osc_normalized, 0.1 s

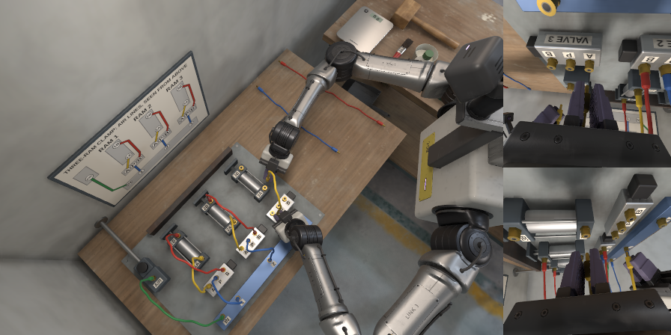R 549 95 137, 13 55 -82, -97 22 0, 12. L 482 228 118, 43 -37 -83, 65 76 0, 12. Base. Camera 542 405 1170, 7 -30 -95, -97 -23 0

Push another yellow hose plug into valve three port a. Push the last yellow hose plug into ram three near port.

[0.000, 0.000, 0.000, 0.000, 0.000, 0.000, 1.00, 0.000, 0.000, 0.000, -0.003, -0.005, 0.001, 1.00, 0.000, 0.000, 0.000]
